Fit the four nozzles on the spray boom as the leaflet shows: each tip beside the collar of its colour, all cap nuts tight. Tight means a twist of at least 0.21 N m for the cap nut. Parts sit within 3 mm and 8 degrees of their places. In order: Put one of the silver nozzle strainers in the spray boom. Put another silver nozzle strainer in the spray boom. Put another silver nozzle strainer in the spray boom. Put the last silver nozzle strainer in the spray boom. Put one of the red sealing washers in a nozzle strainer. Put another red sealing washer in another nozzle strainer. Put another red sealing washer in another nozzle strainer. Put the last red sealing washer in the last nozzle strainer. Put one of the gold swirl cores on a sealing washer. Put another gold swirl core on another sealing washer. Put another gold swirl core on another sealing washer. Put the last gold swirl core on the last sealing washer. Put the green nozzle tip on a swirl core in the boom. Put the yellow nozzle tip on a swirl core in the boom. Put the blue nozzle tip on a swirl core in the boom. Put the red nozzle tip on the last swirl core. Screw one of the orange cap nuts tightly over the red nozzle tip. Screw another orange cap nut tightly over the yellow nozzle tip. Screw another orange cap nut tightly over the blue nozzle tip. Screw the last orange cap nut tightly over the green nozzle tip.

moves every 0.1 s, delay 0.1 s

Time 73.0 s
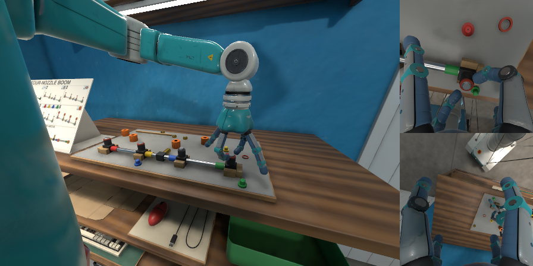C519 R567467277500600500430500571126t500427623i572500623m500572623r428500623e594428211 L522542320500600500573500568029t500522611i588500616m500480611r415500617e455472344 E547519

Li508500493r491500493
L499496499i506500495
L500489500i505500495r496500496
L504485504500501500500i503500497
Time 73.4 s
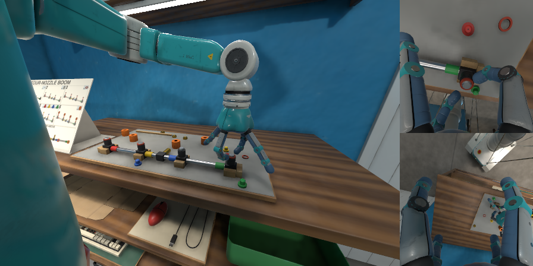C519 R567467277500600500430500571126t500427623i572500623m500572623r428500623e594428211 L522541320500600500573500568030t500522611i593500612m500478611r406500610e455472344 E547519

L512488514500503500500i503500497
L519494523500505500500i502500498r499500499
L522498527500507500500i502500498
L522501526500509500500
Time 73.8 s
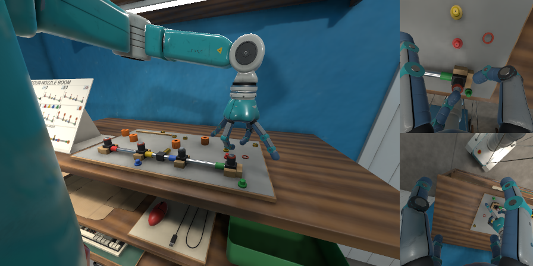C519 R567467277500600500430500571126t500427623i572500623m500572623r428500623e594428211 L528537327500600499577501564030t500522611i593500612m500478611r404500609e457470343 E547519

L522503525501509500500i502500498
L520508523501508499500i504500496
L515514518501507499500
L509515512500505500500
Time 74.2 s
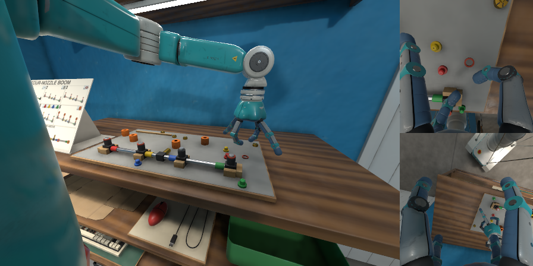C519 R567467277500600500430500571126t500427623i572500623m500572623r428500623e594428211 L537541338500600500584500554030t500522611i591500613m500478611r404500608e464473342 E547519

L504508505
hold
hold
L498506498
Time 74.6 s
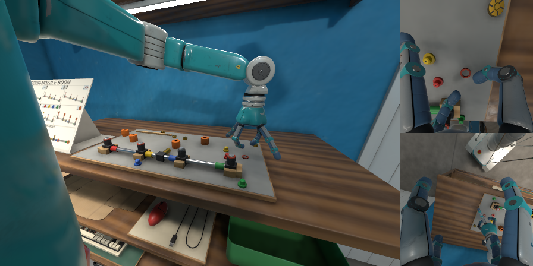C519 R567467277500600500430500571126t500427623i572500623m500572623r428500623e594428211 L539544340500600499586501551030t500522611i592500612m500478611r404500608e467476342 E547519

L498514498
L499518499
L499516500
L499512499501501500500
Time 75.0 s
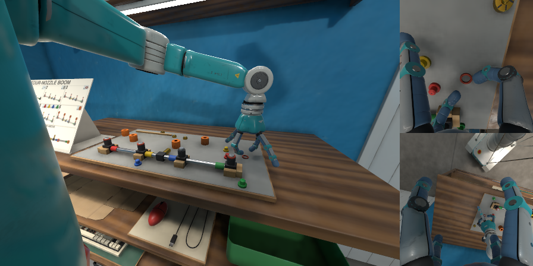C519 R567467277500600500430500571126t500427623i572500623m500572623r428500623e594428211 L538550340500600499586501551030t500522611i592500612m500478611r404500608e467479342 E547519

L499508499
hold
hold
L500499499
